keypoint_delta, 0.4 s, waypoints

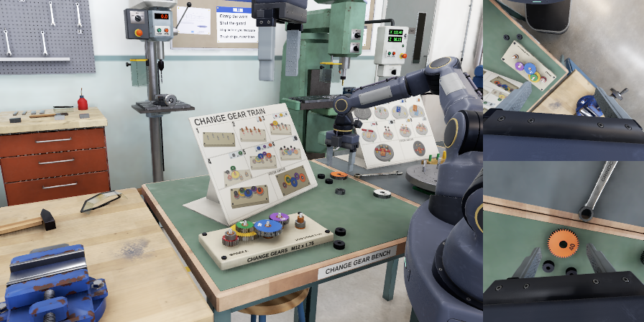R 362 403 1294, 0 100 -1, 67 0 -74, 78. L 62 32 602, 0 100 0, -42 0 -91, 110. Base. Camera 449, 0 29 96, 100 -1 0

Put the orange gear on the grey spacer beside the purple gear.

R500532501507500490491500508 L500500500500500500500500500 B500500500
